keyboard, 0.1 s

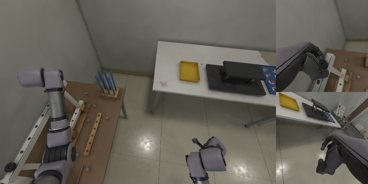R 365 718 76, 0 100 0, 86 0 52, 17, tips 15 24 109, 23 69 110, 5 44 74, -11 40 66, -27 37 60. L -446 559 366, 2 100 1, 66 0 -75, 41, tips 15 -18 124, 23 -74 125, 5 -75 125, -11 -40 65, -27 -37 59. Base. Head -6 60. Camera 923, 0 87 50, 100 0 0

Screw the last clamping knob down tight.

L> f1 q11
